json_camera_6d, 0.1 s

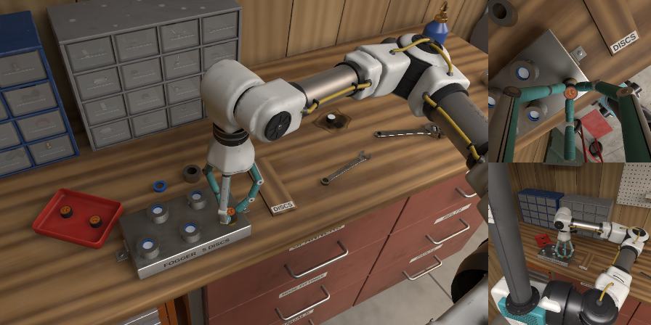R -29 95 821, -4 69 72, 76 49 -43, 19, tips 0 -14 199, 15 9 199, -15 9 199. Camera 725, 4 -69 -72
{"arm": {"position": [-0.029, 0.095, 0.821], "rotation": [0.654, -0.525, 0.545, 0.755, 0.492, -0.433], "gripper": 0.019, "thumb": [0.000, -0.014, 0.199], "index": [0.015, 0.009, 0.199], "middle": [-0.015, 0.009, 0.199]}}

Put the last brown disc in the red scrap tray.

{"arm": {"position": [-0.033, 0.091, 0.819], "rotation": [0.657, -0.521, 0.544, 0.752, 0.497, -0.433], "gripper": 0.005, "thumb": [0.000, -0.006, 0.197], "index": [0.005, 0.003, 0.196], "middle": [-0.006, 0.003, 0.196]}}
